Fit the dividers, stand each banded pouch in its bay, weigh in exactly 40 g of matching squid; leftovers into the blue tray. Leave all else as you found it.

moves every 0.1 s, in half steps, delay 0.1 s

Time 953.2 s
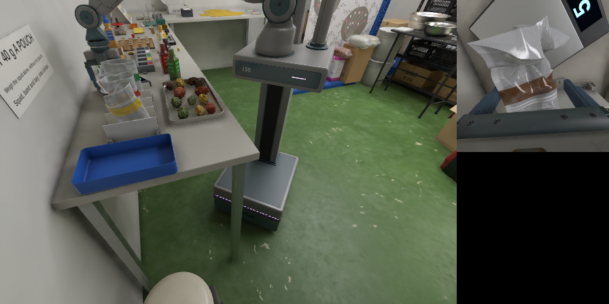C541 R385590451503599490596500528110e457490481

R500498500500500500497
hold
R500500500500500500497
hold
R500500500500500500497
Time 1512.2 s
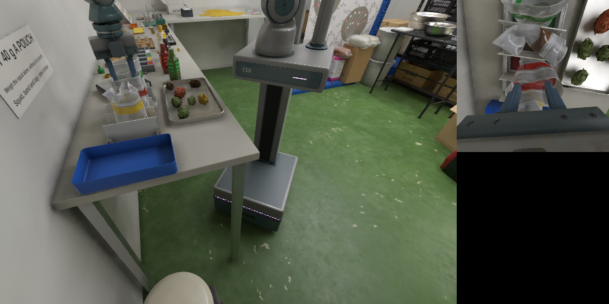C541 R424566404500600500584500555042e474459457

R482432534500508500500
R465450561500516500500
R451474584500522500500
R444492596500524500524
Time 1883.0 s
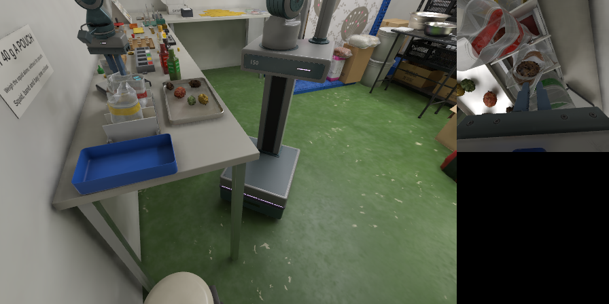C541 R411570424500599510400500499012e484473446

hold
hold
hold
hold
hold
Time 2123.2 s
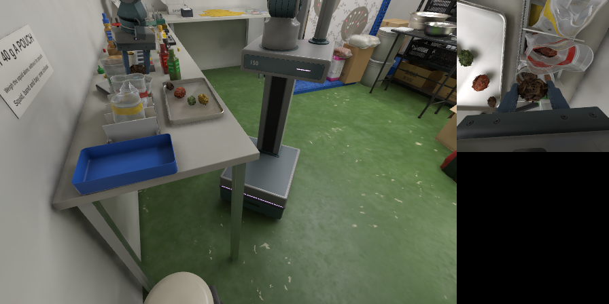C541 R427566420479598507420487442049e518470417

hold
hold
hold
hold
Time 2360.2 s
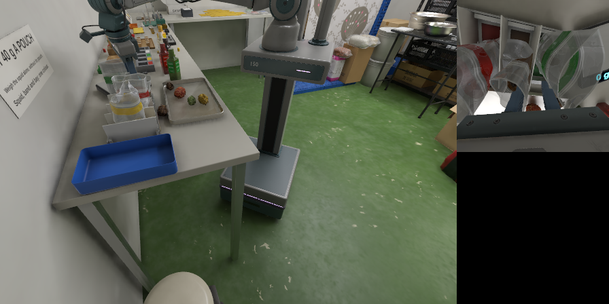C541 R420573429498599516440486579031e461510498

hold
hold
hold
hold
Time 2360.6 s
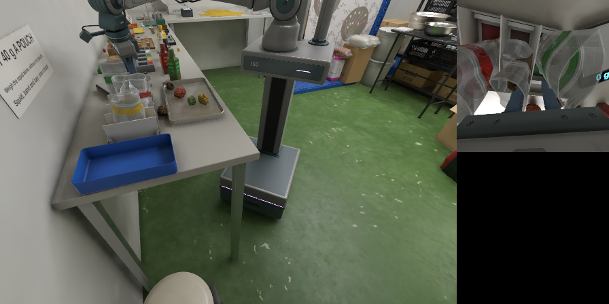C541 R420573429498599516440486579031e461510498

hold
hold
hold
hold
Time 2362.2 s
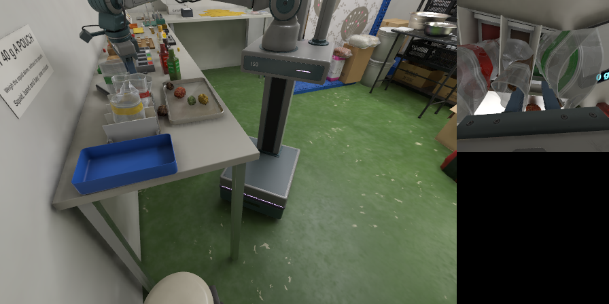C541 R420573429498599516440486579031e461510498

hold
hold
hold
hold
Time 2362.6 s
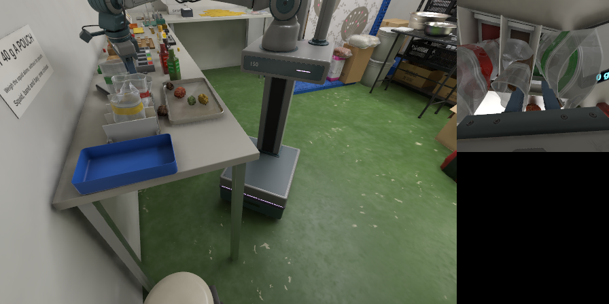C541 R420573429498599516440486579031e461510498

hold
hold
hold
hold
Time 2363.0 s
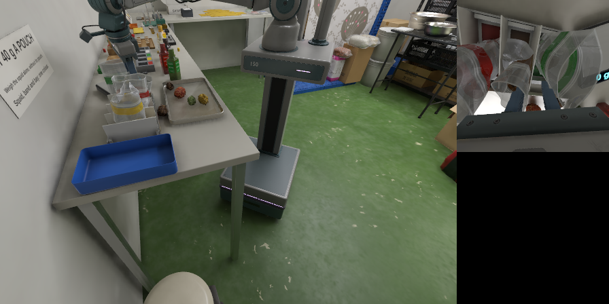C541 R420573429498599516440486579031e461510498

hold
hold
R504498500500500500504
R510498502500500500508
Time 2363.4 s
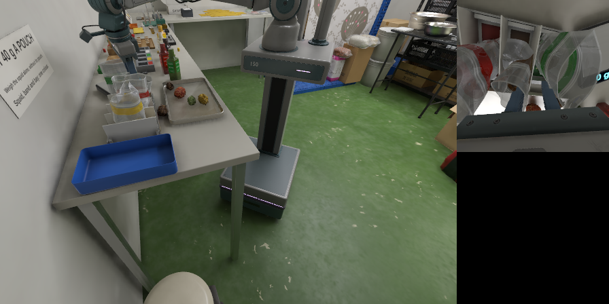C541 R420573429498599516440486579032e461510498

R512496503
R512496503e500502511
R508496503e500506511
Re500504504
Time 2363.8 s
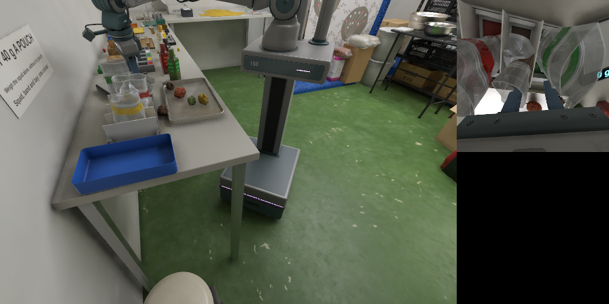C541 R422572430498599516440486579039e461509500

hold
hold
hold
hold
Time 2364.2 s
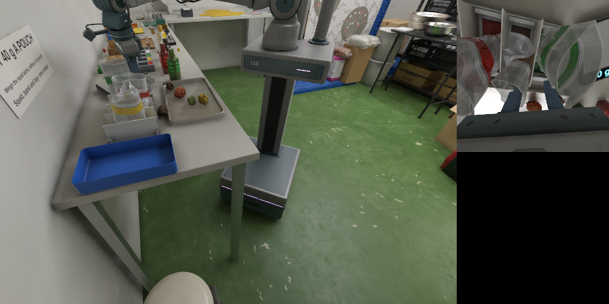C541 R422572430498599516440486579039e461510500

hold
hold
hold
hold
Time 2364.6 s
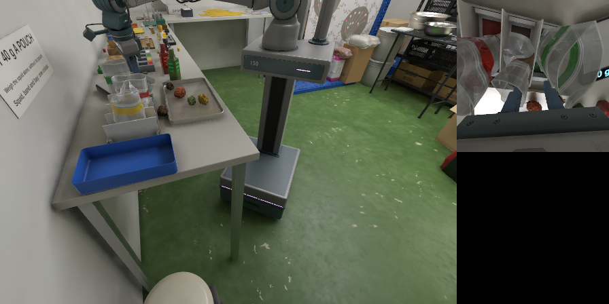C541 R422572430498599516440486579039e461510500

hold
hold
hold
hold
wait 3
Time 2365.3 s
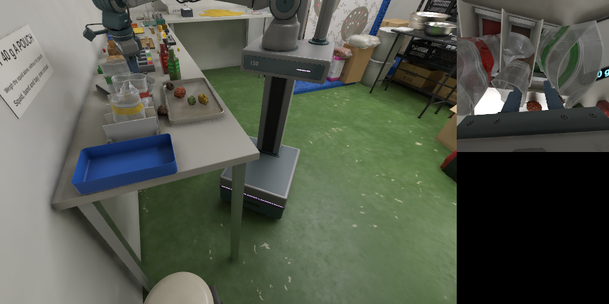C541 R422572430498599516440486579039e461510500

hold
hold
hold
hold
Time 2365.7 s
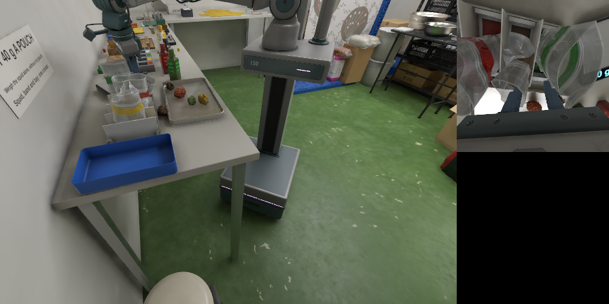C541 R422572430498599516440486579039e461510500

hold
hold
hold
hold
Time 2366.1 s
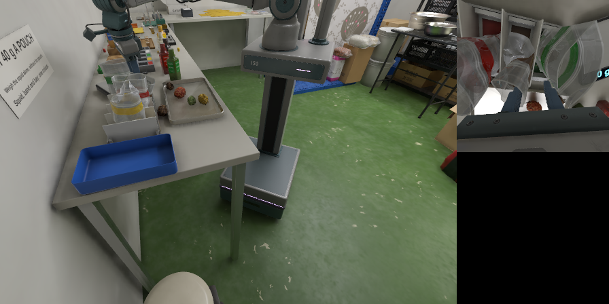C541 R422572430498599516440486579039e461510500

hold
hold
hold
hold
hold
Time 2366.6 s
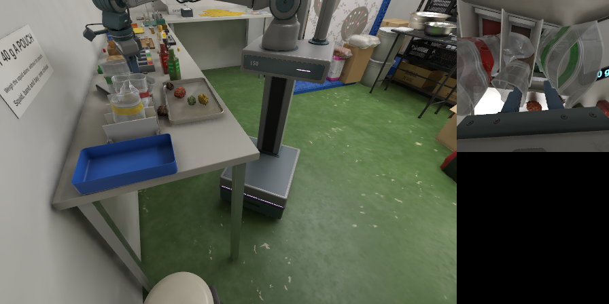C541 R422572430498599516440486579039e461510500

hold
hold
hold
hold
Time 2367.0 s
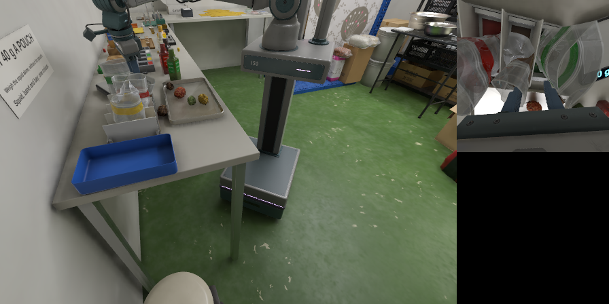C541 R422572430498599516440486579039e461510500

hold
hold
hold
hold
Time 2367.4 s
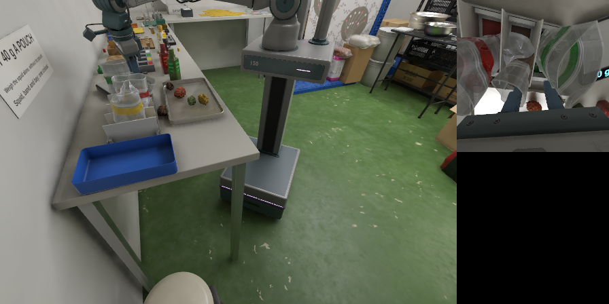C541 R422572430498599516440486579039e461510500

hold
hold
hold
hold
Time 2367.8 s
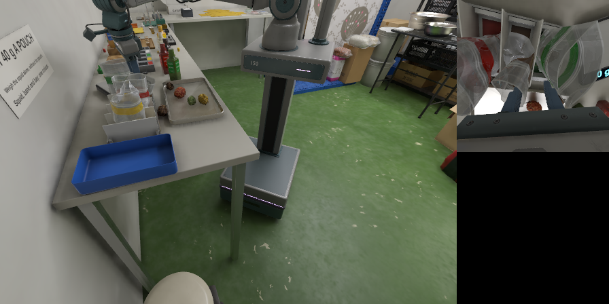C541 R422572430498599516440486579039e461510500

hold
hold
hold
hold
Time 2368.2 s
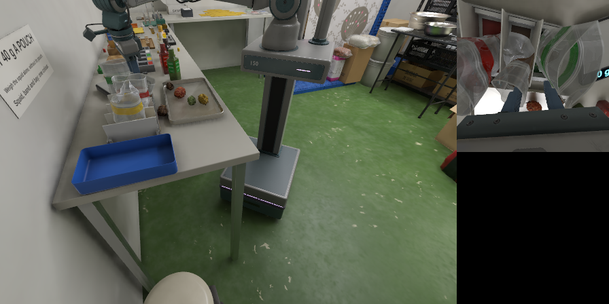C541 R422572430498599516440486579039e461510500

hold
hold
hold
hold
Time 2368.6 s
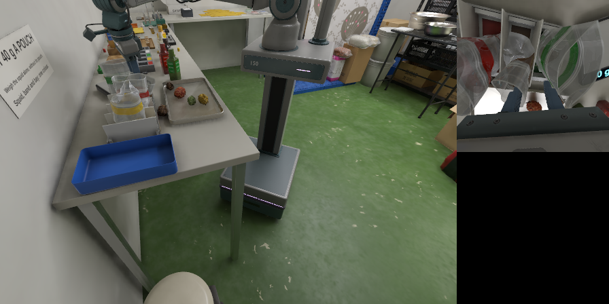C541 R422572430498599516440486579039e461510500

hold
hold
hold
hold
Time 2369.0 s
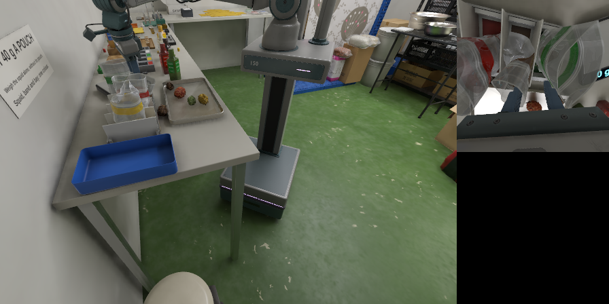C541 R422572430498599516440486579039e461510500

hold
hold
hold
hold
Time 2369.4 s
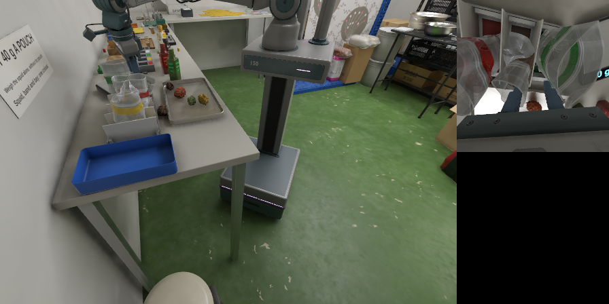C541 R422572430498599516440486579039e461510500

hold
hold
hold
hold
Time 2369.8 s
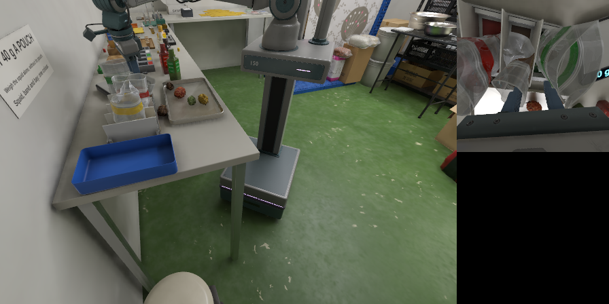C541 R422572430498599516440486579039e461510500

hold
hold
hold
hold
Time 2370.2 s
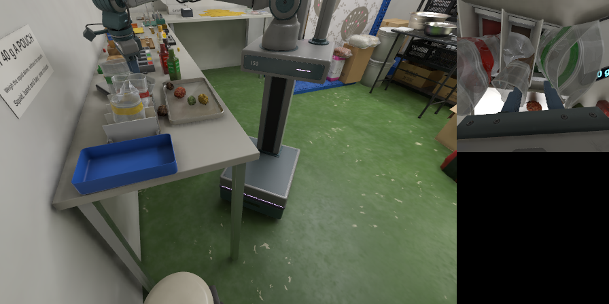C541 R422572430498599516440486579039e461510500

hold
hold
hold
hold
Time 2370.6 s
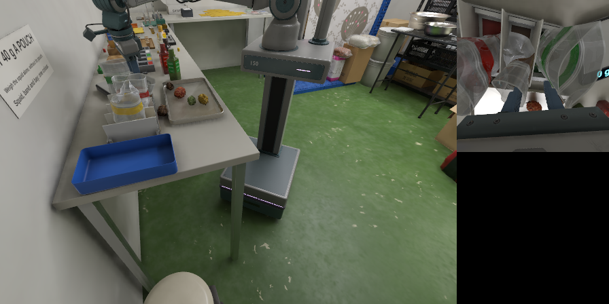C541 R422572430498599516440486579039e461510500

hold
hold
hold
hold
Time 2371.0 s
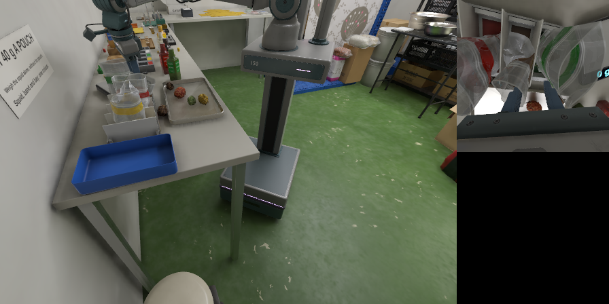C541 R422572430498599516440486579039e461510500

hold
hold
hold
hold
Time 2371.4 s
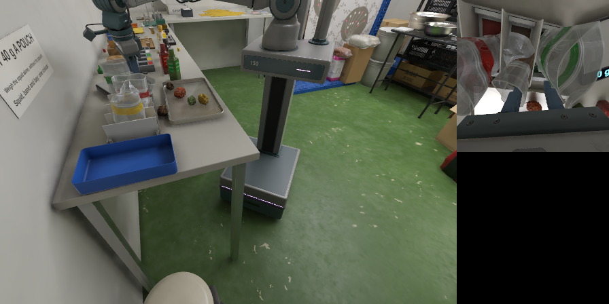C541 R422572430498599516440486579039e461510500

hold
hold
hold
hold
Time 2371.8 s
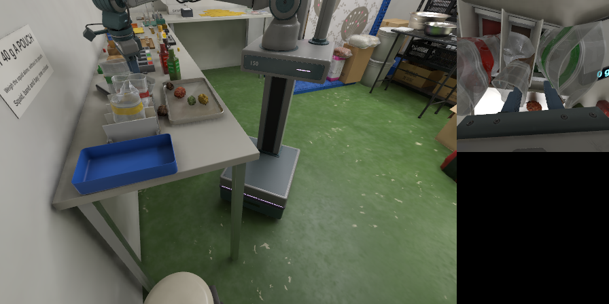C541 R422572430498599516440486579039e461510500

hold
hold
hold
hold
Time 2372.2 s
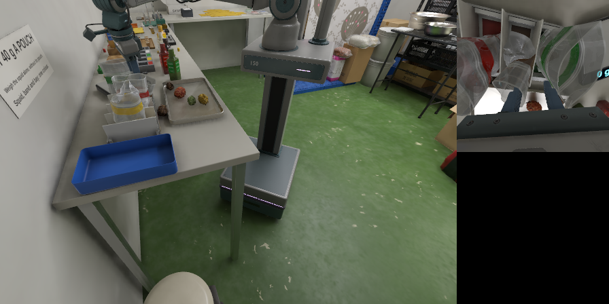C541 R422572430498599516440486579039e461510500

hold
hold
hold
hold
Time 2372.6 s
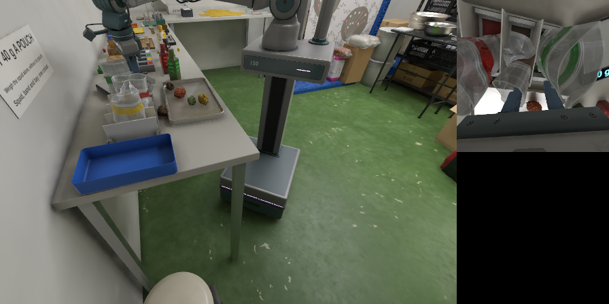C541 R422572430498599516440486579039e461510500

hold
hold
hold
hold
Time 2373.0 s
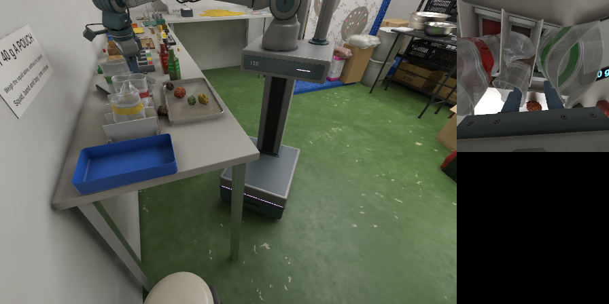C541 R422572430498599516440486579039e461510500

hold
hold
hold
hold
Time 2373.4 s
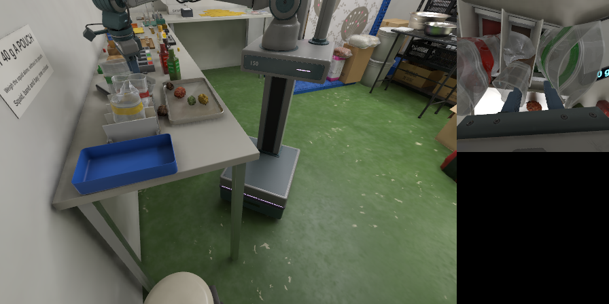C541 R422572430498599516440486579039e461510500

hold
hold
hold
R498508495495500513492
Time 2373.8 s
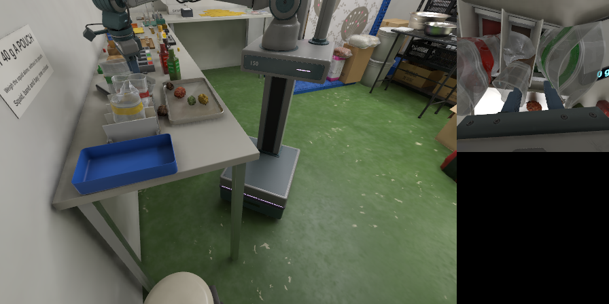C541 R422572430498599516440486579039e461510500

R494516492492500526500
R492518492490500533500
R489516494492500532494
R488516497489500531500
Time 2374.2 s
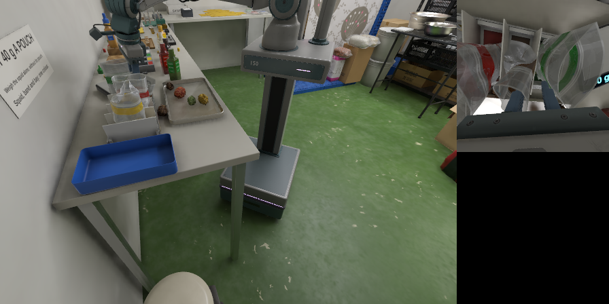C541 R421575429481598511443480580025e462509504

R489514500489502529500
R494508501493502518500
hold
R499500498
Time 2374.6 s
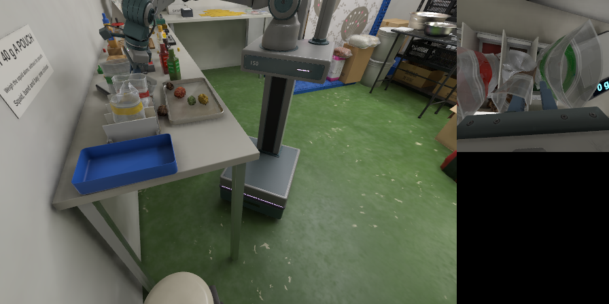C541 R419577429466594505448476582025e463509509

hold
hold
hold
hold
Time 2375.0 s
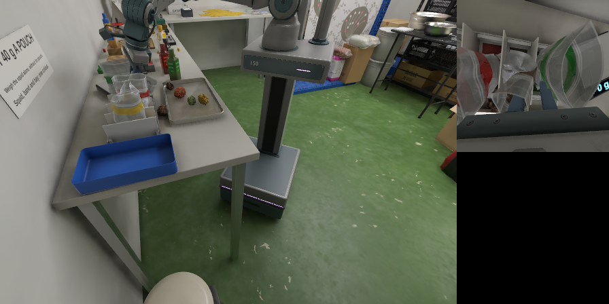C541 R419577429466594505448476582025e463509509

hold
hold
hold
hold
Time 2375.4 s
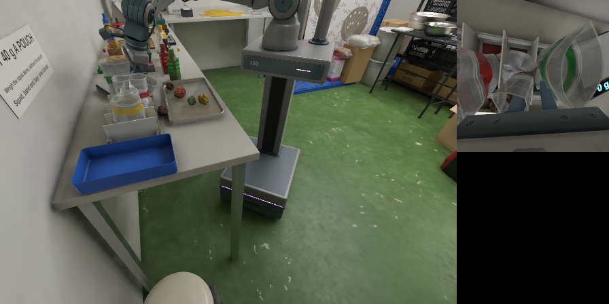C541 R419577428466594506448476582025e463509509

hold
hold
hold
hold
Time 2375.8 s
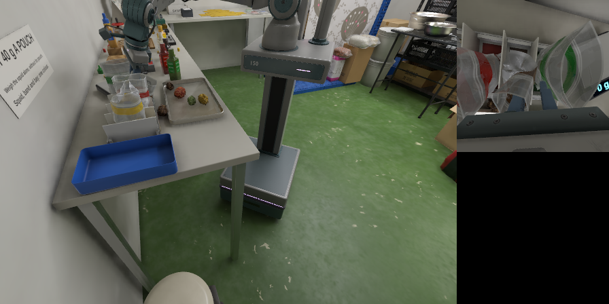C541 R419577428466594506448476582025e463509509

hold
hold
hold
hold
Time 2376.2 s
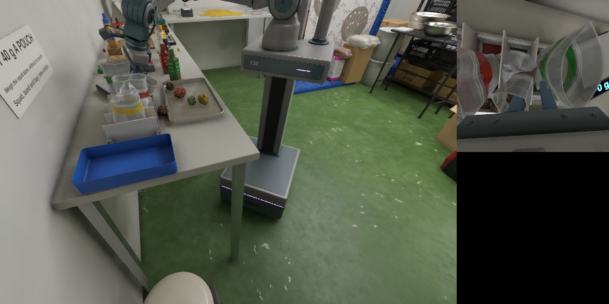C541 R419577428466594506448476582025e463509509

hold
hold
hold
hold
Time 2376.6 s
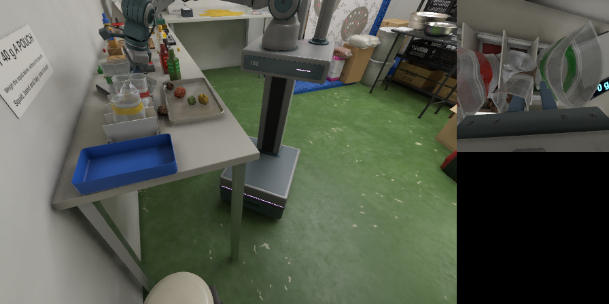C541 R419577428466594506448476582025e463509509

hold
hold
hold
hold
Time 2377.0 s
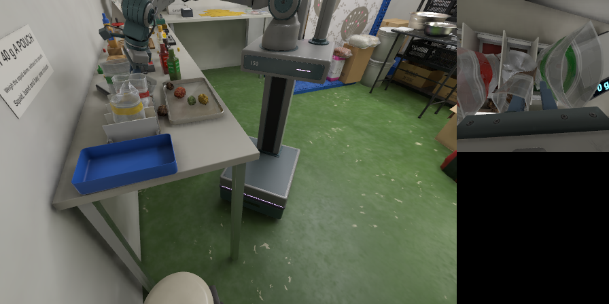C541 R419577428466594506448476582025e463509509

hold
hold
hold
hold
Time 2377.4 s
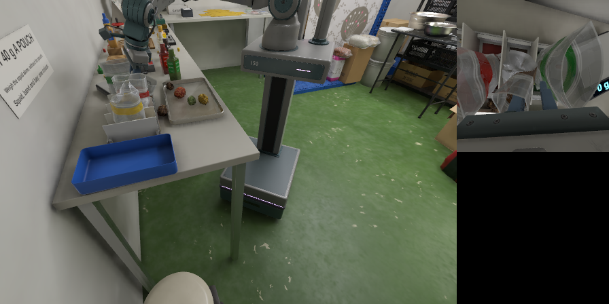C541 R419577428466594506448476582025e463509509

hold
hold
hold
hold
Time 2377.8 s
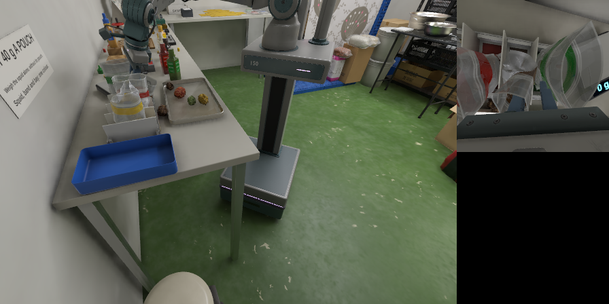C541 R419577428466594506448476582025e463509509

hold
hold
hold
hold
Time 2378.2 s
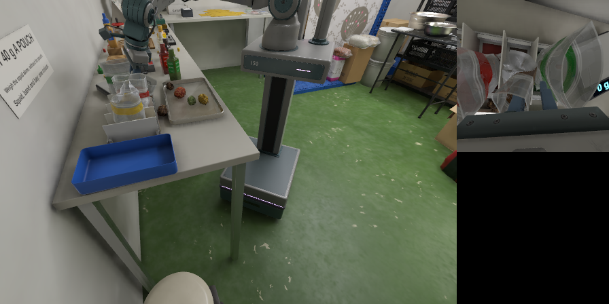C541 R419577428466594506448476582025e463509509

hold
hold
hold
hold
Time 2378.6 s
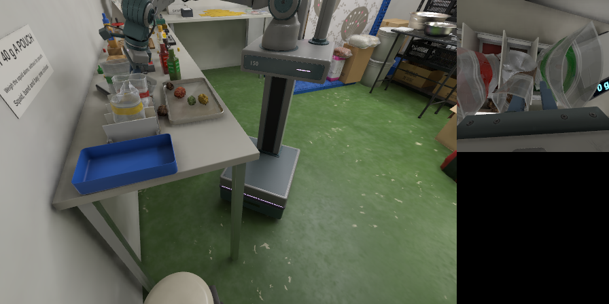C541 R419577428466594506448476582025e463509509

hold
hold
hold
hold
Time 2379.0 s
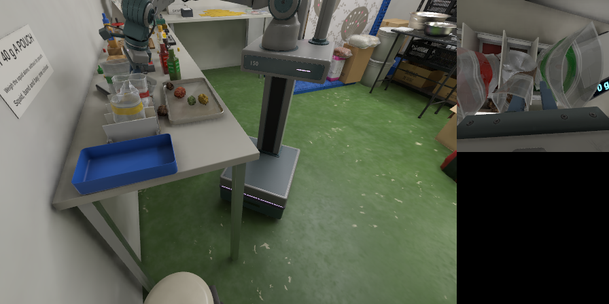C541 R419577428466594506448476582025e463509509

hold
hold
hold
hold
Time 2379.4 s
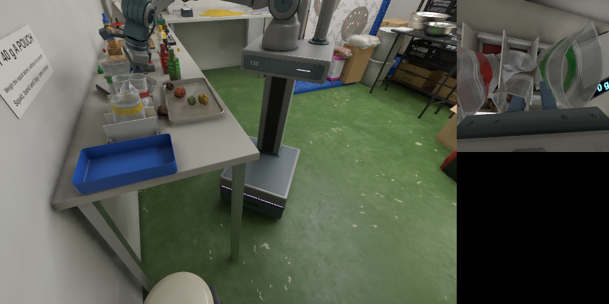C541 R419577428466594506448476582025e463509509

hold
hold
hold
hold
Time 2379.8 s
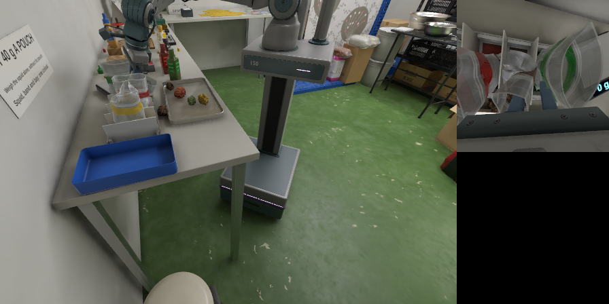C541 R419577428466594506448476582025e463509509

R500500500498500501497
hold
R500500500500500500497
R500500500500500500497
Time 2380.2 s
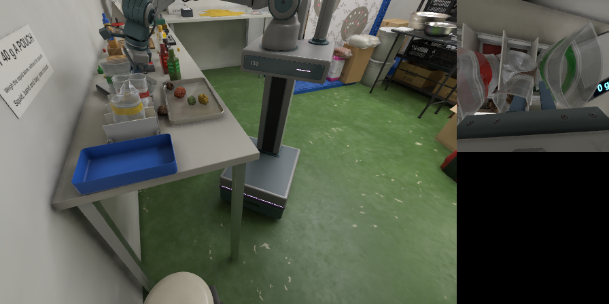C541 R419577429466594505448477582020e463509510

R500500500500500500497
R500500500500500500497
R502500499500500500497
R502500499500500500497
